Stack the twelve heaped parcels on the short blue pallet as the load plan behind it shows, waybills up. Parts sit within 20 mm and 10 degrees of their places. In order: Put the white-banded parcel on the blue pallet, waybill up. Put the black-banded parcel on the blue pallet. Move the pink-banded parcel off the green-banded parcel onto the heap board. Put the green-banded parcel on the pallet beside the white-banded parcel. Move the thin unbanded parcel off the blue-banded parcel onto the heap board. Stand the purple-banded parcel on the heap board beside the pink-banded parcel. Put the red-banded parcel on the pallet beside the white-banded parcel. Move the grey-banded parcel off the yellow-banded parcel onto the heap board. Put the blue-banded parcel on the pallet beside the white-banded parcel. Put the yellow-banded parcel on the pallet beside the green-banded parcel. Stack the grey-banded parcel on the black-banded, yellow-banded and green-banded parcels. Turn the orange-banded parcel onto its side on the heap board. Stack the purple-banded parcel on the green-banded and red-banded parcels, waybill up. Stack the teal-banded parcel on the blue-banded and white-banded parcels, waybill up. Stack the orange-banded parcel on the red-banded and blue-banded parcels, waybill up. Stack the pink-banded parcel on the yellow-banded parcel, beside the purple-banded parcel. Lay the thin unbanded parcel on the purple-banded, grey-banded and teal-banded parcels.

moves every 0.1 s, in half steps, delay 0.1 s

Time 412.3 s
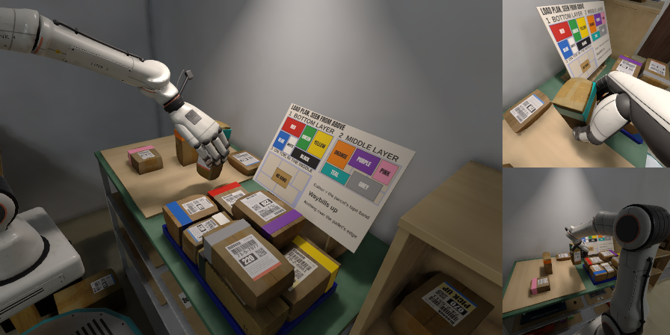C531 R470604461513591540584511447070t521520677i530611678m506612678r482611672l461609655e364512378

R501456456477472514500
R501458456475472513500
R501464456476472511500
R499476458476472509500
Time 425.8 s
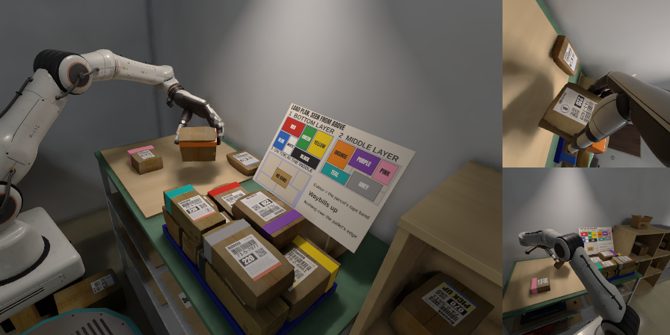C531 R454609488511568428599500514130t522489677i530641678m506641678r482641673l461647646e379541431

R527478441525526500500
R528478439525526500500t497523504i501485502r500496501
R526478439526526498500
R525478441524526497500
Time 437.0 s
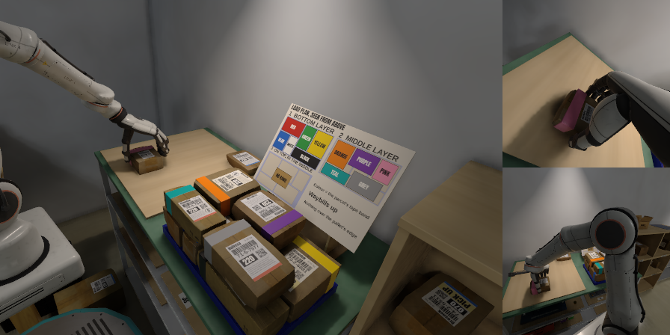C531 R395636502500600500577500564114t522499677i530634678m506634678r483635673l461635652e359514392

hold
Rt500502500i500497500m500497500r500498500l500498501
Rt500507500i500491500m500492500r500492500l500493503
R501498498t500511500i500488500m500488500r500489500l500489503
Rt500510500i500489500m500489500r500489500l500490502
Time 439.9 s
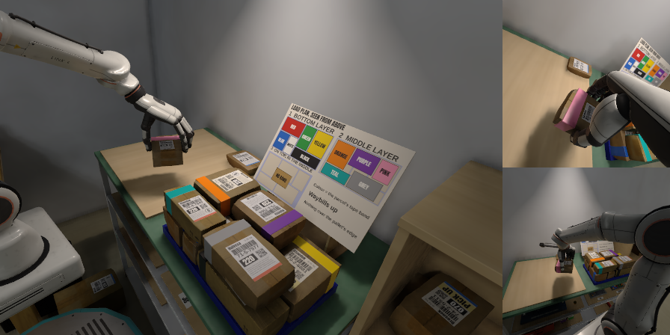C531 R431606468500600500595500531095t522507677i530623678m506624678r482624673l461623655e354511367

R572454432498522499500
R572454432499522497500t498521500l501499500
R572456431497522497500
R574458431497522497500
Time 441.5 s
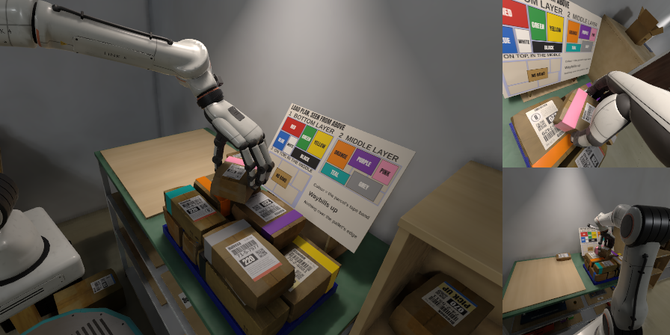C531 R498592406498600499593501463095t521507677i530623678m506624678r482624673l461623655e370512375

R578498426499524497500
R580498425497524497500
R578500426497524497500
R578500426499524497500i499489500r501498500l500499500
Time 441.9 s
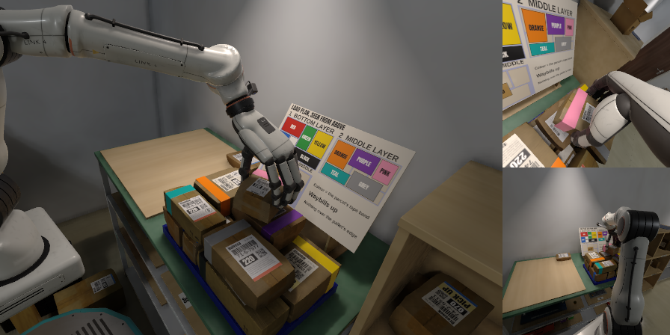C531 R515592389498600499585501447095t521507677i530623678m506624678r482624673l461622655e384516376

R578498426499524497500
R580498427496524499500
R578500426496524499500
R575504429499522497500
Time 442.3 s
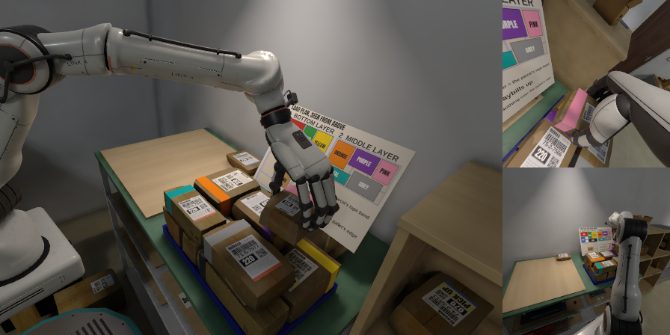C531 R532592373497600499574501433095t521507677i529623678m506624678r483624673l461623655e401524376

R561508440499518497500
R549512452499514497500
R525508474499508497500
hold
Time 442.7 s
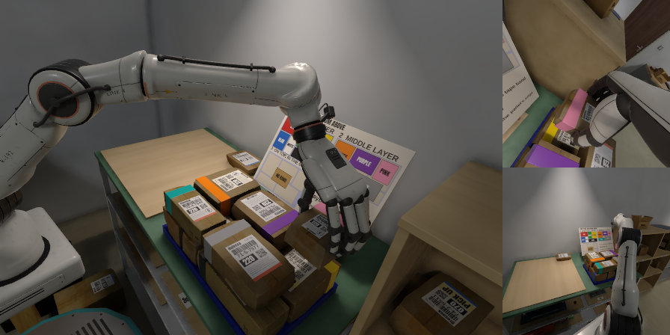C531 R545595361497600499565501424095t521507677i529623678m506624678r483624673l461623655e417536374

hold
hold
hold
hold
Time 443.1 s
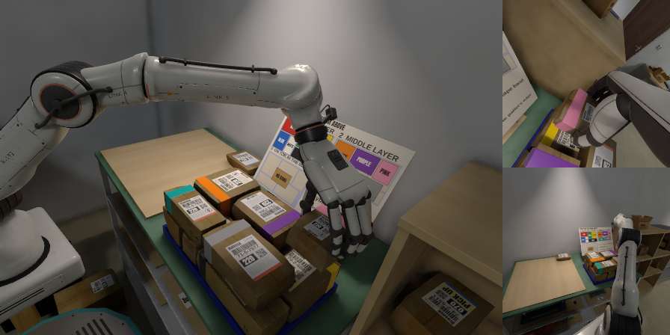C531 R545595361498600499564500424095t521507677i529623678m506624678r483624673l461623655e418537374

hold
R496494501
R495494503
Rt500521500i500488500r500498500l501498500
hold
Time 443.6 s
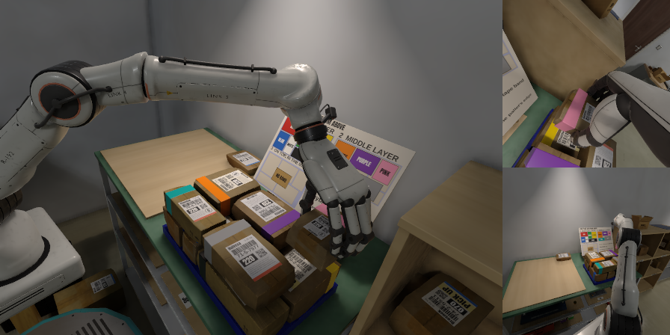C531 R545594362498600499565500424095t521507677i529623678m506624678r483624673l461623655e418537374

hold
R496522499501502498500
R496550499504502495500l500497501
R494572498
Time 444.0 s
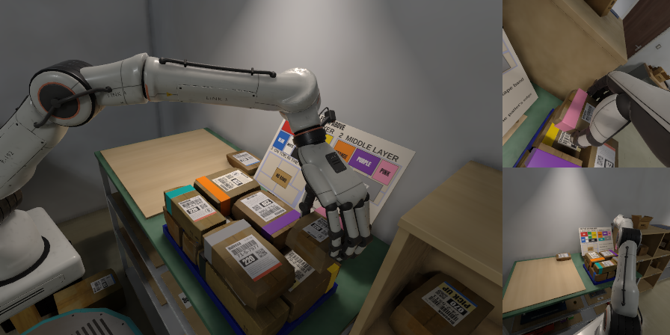C531 R545598361499600499564500423095t521507677i529623678m506623678r483624673l461622655e418537374

R491574495
R491558495
R492536498t500516500i500492500m500496500l500499500
R496512499t500505500i500497500m500499500r500499500
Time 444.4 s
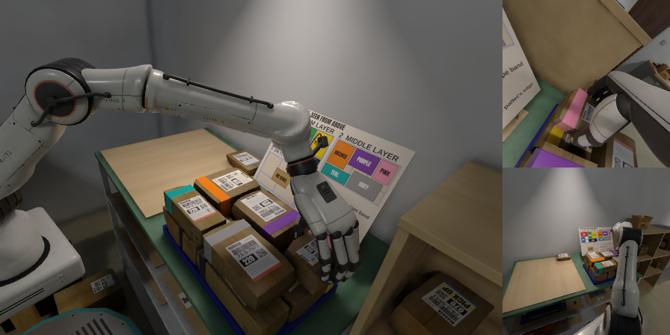C531 R544613361500600500564500423095t522507677i529623678m506623678r483624673l461622655e417536374

R496502501t500499500i500501500m500501500r500501500l500501500
Rt500499500i500501500m500501500r500502500
Rt500499500i500502500m500502500r500503500l500502500
Rt500499500i500502500m500503500r500503500l501499501
Rt500496500i500506500m500507500r500506500l500505499
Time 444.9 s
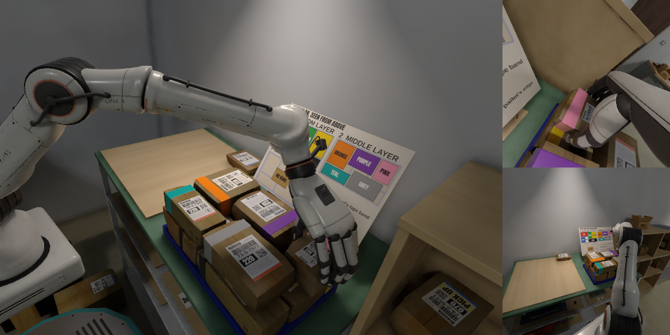C531 R544614361500600500564500423100t522504677i529625678m506625678r483625673l461624655e417535374

Rt499496500i500506500m500505500l500509498
Rt499498500i500504500l499509497
Rt500501500
R498494499t500502500
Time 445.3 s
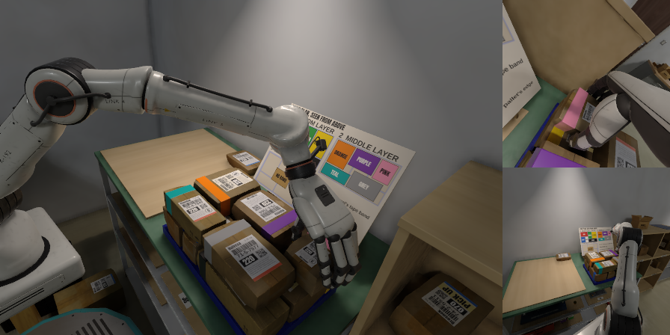C531 R544614361500600500564500423110t521500677i529631678m506631678r483631673l461632653e417536374

R499486496508500507500l500501500
R502476492517500514500
R503470490522500517500l500499501
R502472494522500517500l500499500
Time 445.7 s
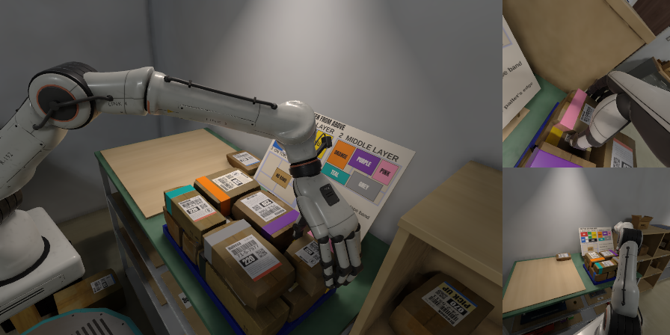C531 R544612360495600506564508423108t521501677i530631678m506631678r483631673l461634652e419538372

R489482507513500511500
R478494522
R474496530
R477496526
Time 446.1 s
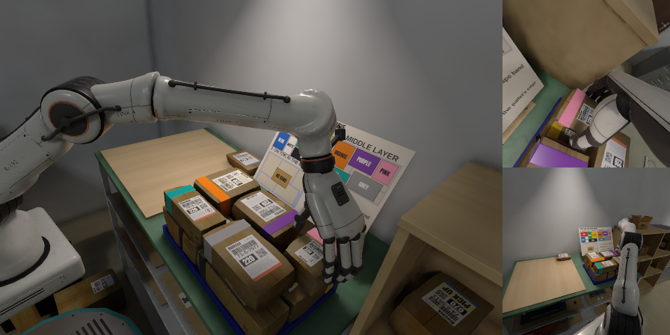C531 R542608362487598516562521425109t521502677i530632678m506632678r483631673l461633652e423542370

R483498514
Ri500499500
hold
hold
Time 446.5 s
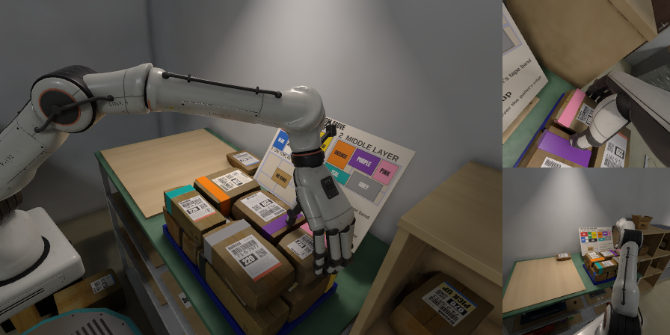C531 R539608366487598516562520425108t521502677i530632678m506631678r483631673l461633652e420538372

R502490494
R505480491
R502462494500498500500
R494446506500496500500
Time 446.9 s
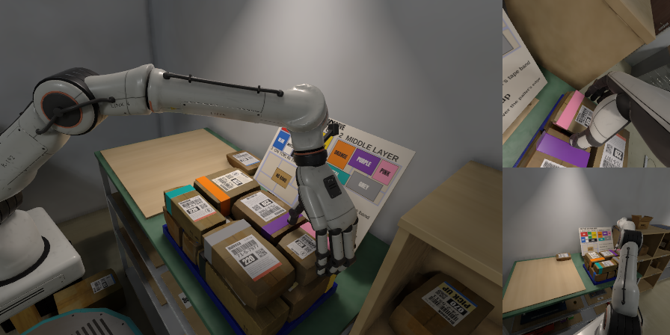C531 R540607365487598516562521425108t521502677i530631678m506631678r483631673l461633652e421539371

R475440532499490497500
R457446556499480497500t500497500i500503500m500503500r499504500l500503499
R445458575497474497500t500496500i500505500m500504500r499505500l500504499
R442464583497472497500m500504500
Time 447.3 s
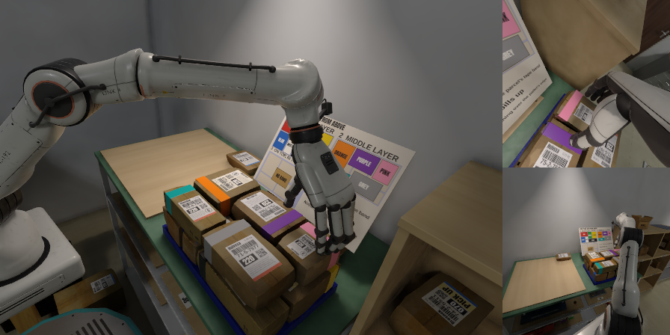C531 R536596371486598514569520430109t521501677i530632678m506632678r483632673l461634652e415534373

R443468589499470497500i500502500r500502500
R444468589499470497500
R449468589499470497500
R452468592499470497500
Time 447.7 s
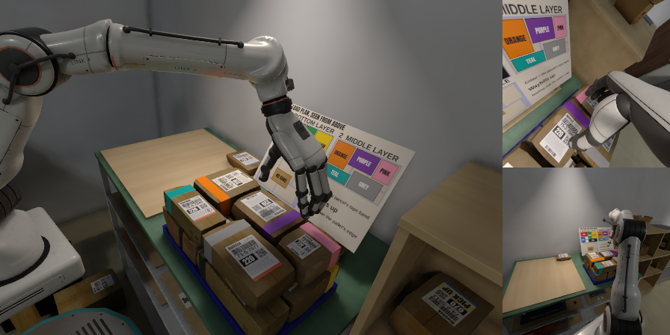C531 R524589389487599509583516446117t521497677i530636678m506636678r482636673l461636652e401524377

R454468592499470497500
R455468595501470498500
R458468594501470498500
R461468597501470498500
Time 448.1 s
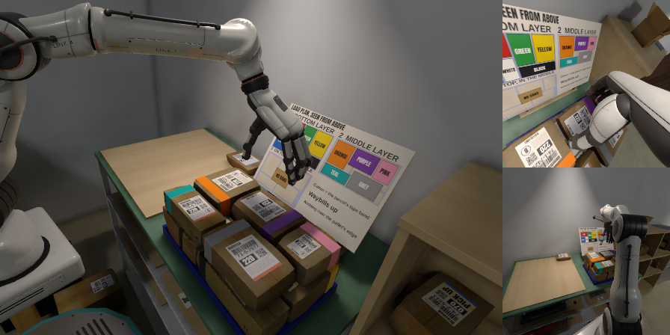C531 R515582410488599504593513466117t521497677i530636678m506636678r482636673l461636652e392519381

R464468600501470498500
R467468597501470496500
R471468598503470497500
R473468598503470497500
